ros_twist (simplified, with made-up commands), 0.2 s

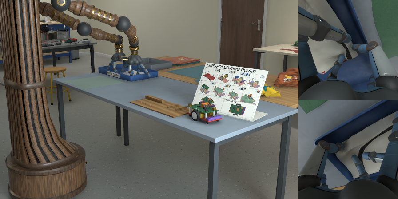R 768 -138 809, 0 0 -100, 95 30 0, 40, tips 0 -29 179, 145 0 158, 0 30 179, -146 0 157. L 751 52 810, 0 0 -100, -97 -25 0, 39, tips 0 29 179, 146 0 158, 0 -29 179, -146 0 158. Base. Camera -1114 -2597 1467, 61 74 -27, 77 -64 -1

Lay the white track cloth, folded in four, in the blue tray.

right_twist: {linear: {x: 0.000, y: 0.000, z: 0.000}, angular: {x: 0.00, y: 0.00, z: 0.00}}
right_gripper: {position: 0.039}
right_thumb: {thumb_x: 0.000, thumb_y: 0.000, thumb_z: 0.000}
right_index: {index_x: 0.000, index_y: 0.000, index_z: 0.000}
right_middle: {middle_x: 0.000, middle_y: 0.000, middle_z: 0.000}
right_ring: {ring_x: 0.000, ring_y: 0.000, ring_z: 0.000}
left_twist: {linear: {x: -0.001, y: 0.001, z: -0.003}, angular: {x: 0.00, y: 0.00, z: 0.00}}
left_gripper: {position: 0.039}
left_thumb: {thumb_x: 0.000, thumb_y: -0.009, thumb_z: -0.004}
left_index: {index_x: 0.000, index_y: 0.000, index_z: 0.000}
left_middle: {middle_x: 0.000, middle_y: 0.000, middle_z: 0.000}
left_ring: {ring_x: 0.000, ring_y: 0.000, ring_z: 0.000}
cmd_vel: {linear: {x: 0.000, y: 0.000}, angular: {z: 0.00}}
